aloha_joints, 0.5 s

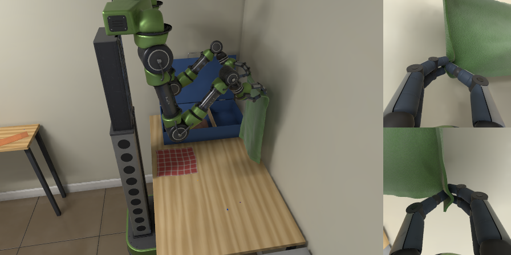R joints -10 5 133 0 -104 0, 597 -126 1315, 95 18 -27, 26 5 96, 0, tips 0 -5 142, 12 6 145, -12 7 144. L joints 3 9 126 26 -105 -30, 597 105 1315, 73 -64 -22, -17 14 -97, 0, tips 0 5 142, 12 -6 144, -12 -8 145. Torso joints 842. Base. Camera 64 -1236 1963, 12 80 -59, 99 -16 -1
[0.048, 0.153, 2.205, 0.450, -1.831, -0.531, 0.00, 0.000, 0.005, 0.142, 0.012, -0.006, 0.144, -0.012, -0.008, 0.145, -0.179, 0.086, 2.325, 0.005, -1.807, 0.000, 0.00, 0.000, -0.005, 0.142, 0.012, 0.006, 0.145, -0.012, 0.007, 0.144, 0.842, 0.000, 0.000, 0.000]

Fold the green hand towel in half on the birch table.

[0.002, 0.184, 2.123, 0.331, -1.879, -0.518, 0.00, 0.000, -0.013, 0.132, 0.012, 0.008, 0.137, -0.012, 0.008, 0.137, -0.190, 0.142, 2.214, -0.021, -1.896, 0.028, 0.00, 0.000, 0.012, 0.132, 0.012, -0.008, 0.138, -0.012, -0.007, 0.137, 0.842, 0.000, 0.000, 0.000]
